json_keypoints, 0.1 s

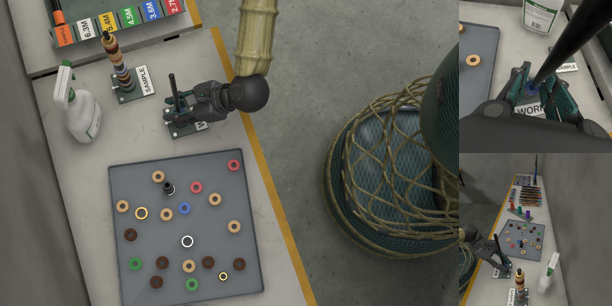R 769 38 82, 71 0 -70, 0 -100 -1, 29. Camera 642 452 1371, -1 -24 -97, -100 -8 2
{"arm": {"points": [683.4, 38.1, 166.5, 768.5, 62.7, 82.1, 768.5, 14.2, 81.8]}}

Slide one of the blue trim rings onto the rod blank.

{"arm": {"points": [683.8, 37.8, 164.4, 768.9, 70.1, 80.0, 768.8, 6.4, 79.6]}}
